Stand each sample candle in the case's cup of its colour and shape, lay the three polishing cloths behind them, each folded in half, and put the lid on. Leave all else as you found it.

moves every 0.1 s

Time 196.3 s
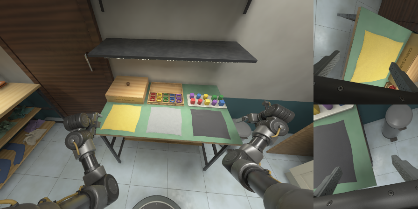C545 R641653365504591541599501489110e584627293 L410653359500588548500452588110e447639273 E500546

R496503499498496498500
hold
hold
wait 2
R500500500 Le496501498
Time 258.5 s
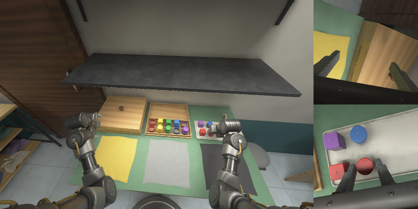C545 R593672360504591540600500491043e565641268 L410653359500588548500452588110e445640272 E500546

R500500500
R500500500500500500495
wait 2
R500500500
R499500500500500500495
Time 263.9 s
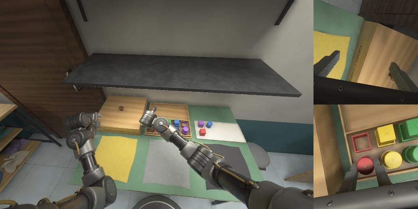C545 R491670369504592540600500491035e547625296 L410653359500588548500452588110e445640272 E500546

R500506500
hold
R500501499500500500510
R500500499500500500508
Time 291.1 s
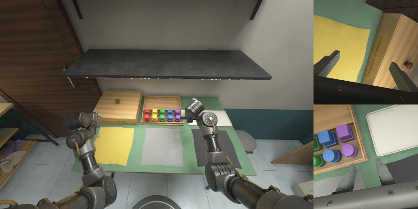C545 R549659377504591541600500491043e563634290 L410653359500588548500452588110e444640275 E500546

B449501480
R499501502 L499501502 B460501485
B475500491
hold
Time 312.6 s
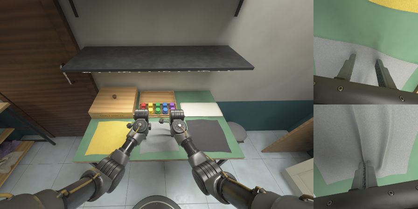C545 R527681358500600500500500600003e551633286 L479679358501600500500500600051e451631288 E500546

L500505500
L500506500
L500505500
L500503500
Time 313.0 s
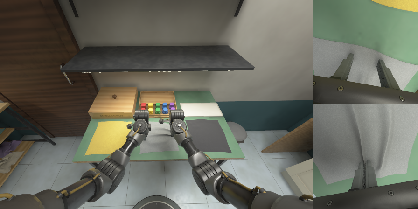C545 R527681358500600500500500600003e551633286 L479681358501600500500500600052e452631287 E500546

L500503500
hold
hold
L500502500499500500492
hold
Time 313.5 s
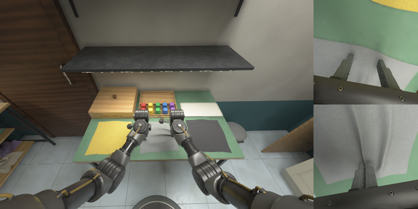C545 R527681358500600500500500600003e551633286 L479681358501600500500500600048e452631287 E500546

hold
hold
L500502500500500500495
hold
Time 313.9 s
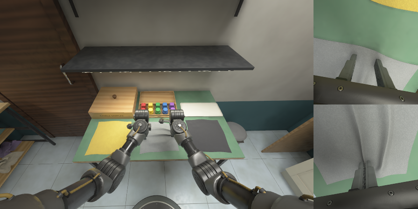C545 R527681358500600500500500600003e551633286 L479681358501600500500500600040e452631287 E500546

hold
hold
L500502499500500500492
hold
hold
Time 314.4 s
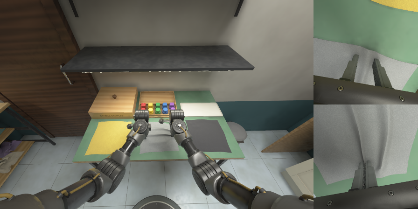C545 R527681358500600500500500600003e551633286 L479681358500600501500499600032e452631287 E500546

hold
L500503500499500500495
hold
hold
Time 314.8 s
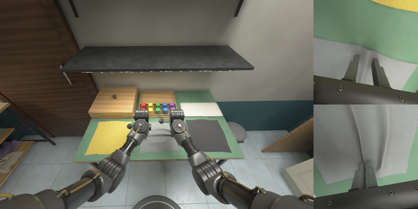C545 R527681358500600500500500600003e551633286 L479681358500600500500500600027e452631288 E500546

hold
L500503500500500500493
hold
hold
L500503499
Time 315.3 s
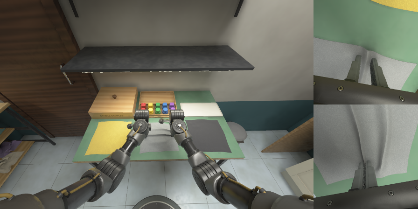C545 R527681358500600500500500600003e551633286 L479681358500600501500499600021e452631288 E500546

L500503499499500500493
hold
hold
hold
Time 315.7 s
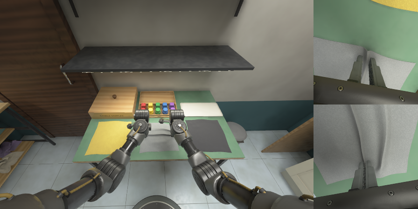C545 R527681358500600500500500600003e551633286 L479681358500600500500500600015e452631288 E500546

L500503499500501500494
hold
hold
hold
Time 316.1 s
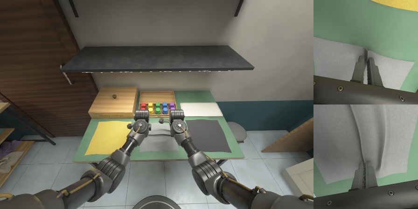C545 R527681358500600500500500600003e551633286 L479681358500600501500499600009e452631287 E500546

L500503499499500499495
hold
hold
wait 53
R500498500 L500499499
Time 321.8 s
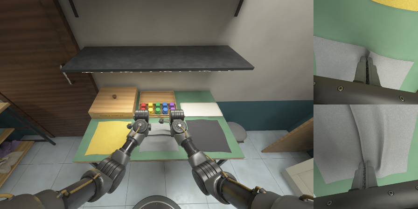C545 R527681358500600500500500600003e551633286 L479681358501600500500500600002e452631287 E500546

R500494500 L500494499500500500500
R501490501503500500500 L500490500503500500500
R500488501506500500500 L500487500506500500500
R500487499509500500500 L499487500509500500500
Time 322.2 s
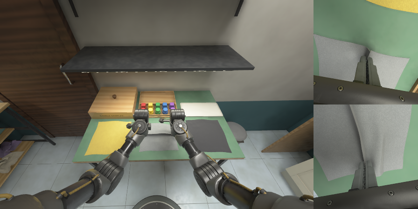C545 R527678358500600505500495600003e553634285 L479677358501600505500495600002e450632286 E500546

R499486499510500500500 L500485499510500500500
R500485499510500500500 L500484500510500500500
R500483501510500501500 L501483501510500500500
R500482504510500500500 L500483504510500500500
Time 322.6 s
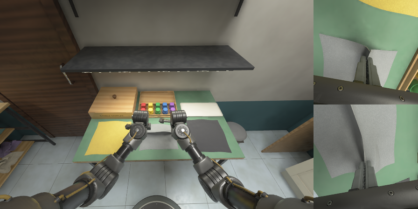C545 R527672358499598518500482598003e558636281 L479671358501598518500482598002e445634284 E500546

R500481507510500500500 L500482507510500500500
R500481511510500500500 L499481511510500500500
R500480514510500500500 L500480514510500500500
R500480517510500500500 L500480517510500500500
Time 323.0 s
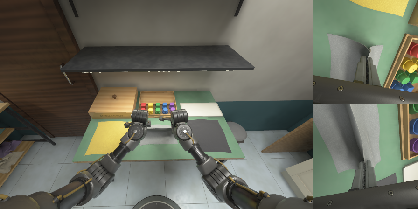C545 R527664362500595531500469595003e562636282 L479664362501595531500469595002e440634284 E500546

R500479520510500500500 L500480519510500500500
R500479522510500500500 L500479522510500500500
R499479523510500500500 L500479523510500500500
R500480523510500500500 L499479524510500500500
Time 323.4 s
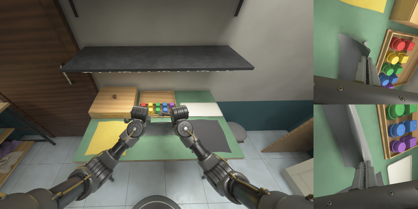C545 R527657370500591542500458591003e564634285 L479657370501591542500458591002e438632288 E500546

R500479525510500501500 L499479525510500500500
R500480525510500500500 L499480525510500500500
R500481525510500500500 L500481524510500500500
R500482524511500500500 L500482523510500500500
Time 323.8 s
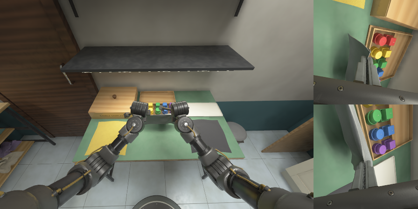C545 R527649380500584554500446584003e564632290 L479649379500585553500447585002e437630292 E500546

R500482522511500500500 L500482523511500500500e501494509
R500483520510500500500 L500483521511500500500
R500484519510500500500e501496507 L500484519510500500500
R500486516510500500500e501497504 L500486516510500500500
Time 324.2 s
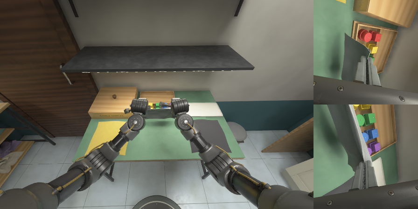C545 R527643388500577564500436577003e565630293 L479643387500577564500436577002e437628295 E500546

R499486513510500500500e503498503 L499487514510500500500
R500489509508500500500e506498502 L499489509508500500500
R500491506506500500500 L500491506506500500500
R500495503504500500500 L501494503
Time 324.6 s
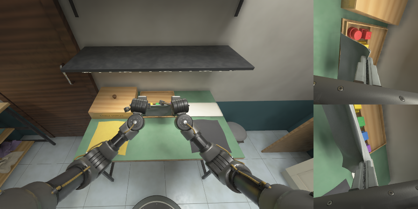C545 R527639391500570571500429570003e567629294 L479639391501570571500429570002e436627296 E500546

L500498501502500500500
R500500500
hold
hold
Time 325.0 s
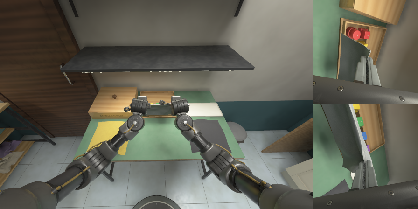C545 R527639391500569572500428569003e567629294 L479639391501570572500428570002e435627296 E500546

hold
hold
hold
hold
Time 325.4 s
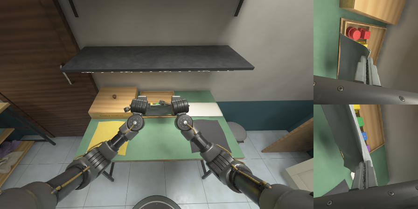C545 R527639391500569572500428569003e567629294 L479639391501570572500428570002e435627296 E500546

hold
hold
hold
hold
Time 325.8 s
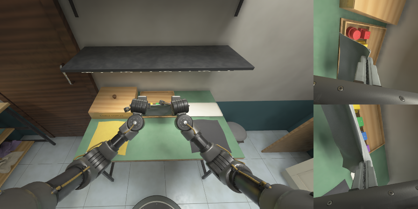C545 R527639391500569572500428569003e567629294 L479639391501570572500428570002e435627296 E500546

hold
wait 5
R500495502504500500500 L500496501504500500500
R500491503507500500500 L500492503507500500500
R500489503510500500500 L500489504510500500500
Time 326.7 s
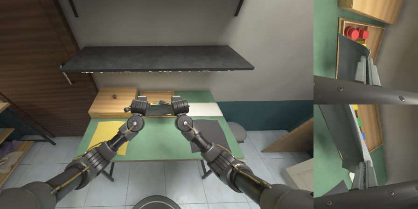C545 R527638392500566575500425566003e569629294 L479638391500567574500426567002e434627296 E500546

R500489503510500500500 L500488504511500500500
R501489503511500500500 L500488503511500500500
R500488504510500500500 L500489503510500500500
R500493502507500500500 L501492502
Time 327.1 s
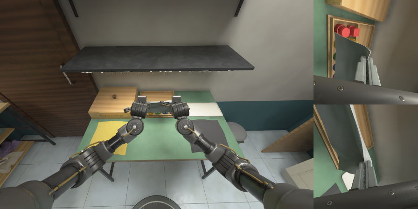C545 R527634393500557582500418557003e574628295 L479634392500557582500418557002e430626297 E500546

R500496501 L500497501503500500500
hold
hold
R500500500
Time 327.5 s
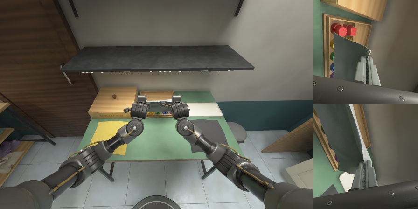C545 R527633393499554584500416554003e575628295 L479633393501554584500416554002e429626298 E500546

hold
hold
hold
B502500500
